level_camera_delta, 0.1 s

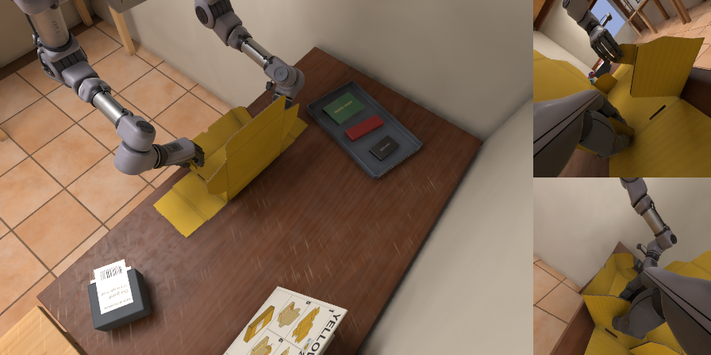R -194 901 551, 25 97 6, 68 -21 70, 13, tips 15 34 124, 22 61 125, 5 61 125, -12 61 121, -31 60 110. L 43 951 665, 5 96 -27, 65 17 74, 0, tips 12 -40 124, 21 -52 125, 5 -52 125, -11 -53 122, -30 -55 109. Base. Camera 1769, 4 87 48, 100 -5 0

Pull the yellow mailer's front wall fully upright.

R500500500500500500493t500504500i500496500m500496500r500496500l501494500 L501505501500500501501t505473488i499517492m500509496r500505498l502503499 B500500500
